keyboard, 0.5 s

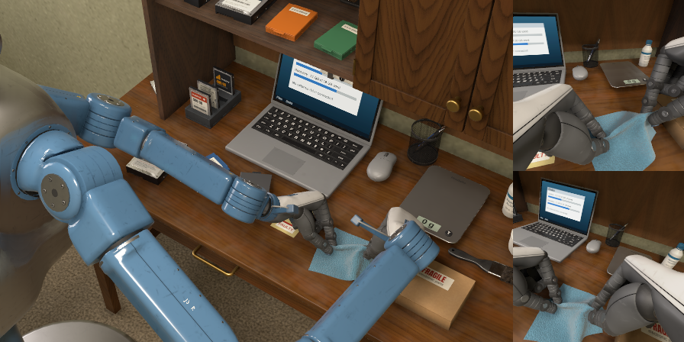R 229 1373 1068, -36 91 20, 50 1 86, 0, tips 21 55 177, 23 75 179, 9 64 89, -14 61 79, -32 59 72. L 138 1421 1124, 48 83 -29, -51 -1 -86, 0, tips 22 -55 177, 23 -75 179, 9 -62 93, -14 -58 82, -30 -58 74. Camera 2204, -2 72 69, 100 3 0

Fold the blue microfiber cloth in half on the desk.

R> a4 r5 w2 l1 L> a6 r17 w3 i1 j2 middle 0 -2 -2 ring 0 -2 -1 little 0 -1 -1
